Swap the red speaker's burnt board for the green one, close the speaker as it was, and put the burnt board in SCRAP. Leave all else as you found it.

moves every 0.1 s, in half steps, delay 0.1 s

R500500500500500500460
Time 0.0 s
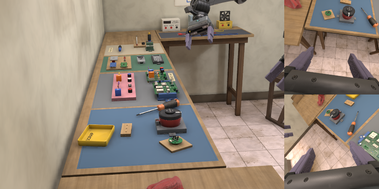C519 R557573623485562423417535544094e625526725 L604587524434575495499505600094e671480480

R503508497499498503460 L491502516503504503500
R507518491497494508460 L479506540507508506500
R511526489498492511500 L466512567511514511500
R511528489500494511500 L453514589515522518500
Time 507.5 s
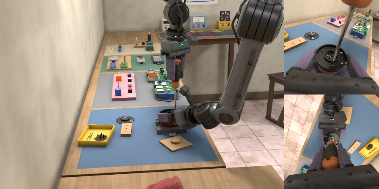C519 R524583536498600500432499427033e511469593 L520619543451531581586500551081e569527461

R500500500499496498500
hold
hold
R500510500501500502500
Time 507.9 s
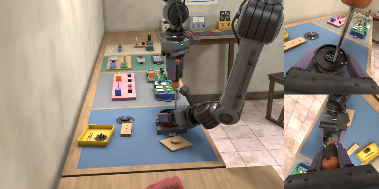C519 R524583536499600500434499425033e511469593 L520619543451531581586500551081e569527461

R502518499501508502500e505532507
R502514499501550502500e506550521
R500510500498596501500
R500510500497616499500
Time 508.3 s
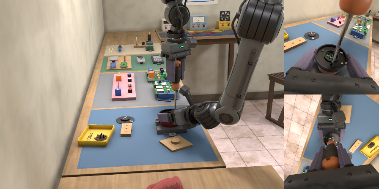C519 R524585536498600501407498464033e512477596 L520619543451531581586500551081e569527461

R500510500497618499500e507540519
R502510499498620501500e508534514
R502510499498620501500
R502510499498620501500
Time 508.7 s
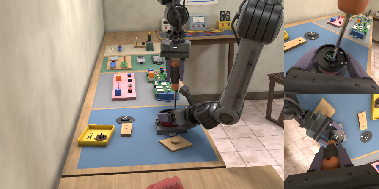C519 R524585536498600503408497540033e514484598 L520619543451531581586500551081e569527461

R500510500496620500500e509532518
R500510500496620500500e503510512
R500510500497620499500e501506508
R501510497498620501500e503510507
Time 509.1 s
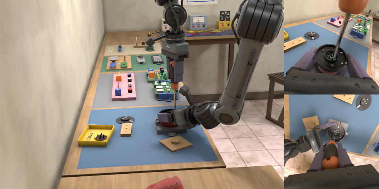C519 R524585536501600503484497599033e515487600 L520619543451531582586500551081e569527461

R502510499496620501500e502508510
R502510499496620501500e501510514
R502510499496622501500e501508513
R501510497498620501500e503512514
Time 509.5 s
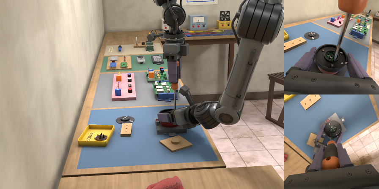C519 R524585536501600502559497581033e515488601 L520619543451531582586500551081e569527461

R499510498496614501500e501508513
R502510499496586501500e501508513
R500510500496558500500
R501510497496544501500
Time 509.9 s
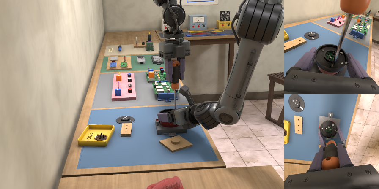C519 R524585536502600501596498528033e515489603 L520619543451531582586500551081e569527461

R501510497496540501500
R501510497496540501500e503506507
R499510498496542500500e498496505
R499510498496540501500e498500507
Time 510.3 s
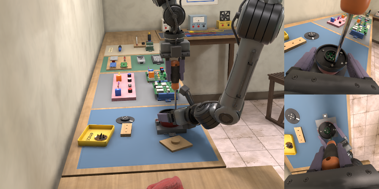C519 R524585536502600500600498499033e515490603 L520619543451531582586500551081e569527461

R502510499496540501500
R500500500500492500500
hold
hold
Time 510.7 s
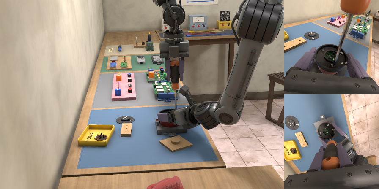C519 R524585536502600500600498495033e515489603 L520619543451531581586500551081e569527461

hold
hold
R500496500
R500490500e494484496
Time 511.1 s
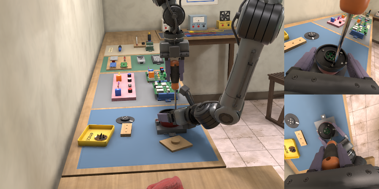C519 R524585536502600500600498495033e515489603 L520619543451531582586500551081e569527461

R499488498e491476495
R499490498500494500500e492478497
R502496499497462499500e491478495
R500498500497426499500
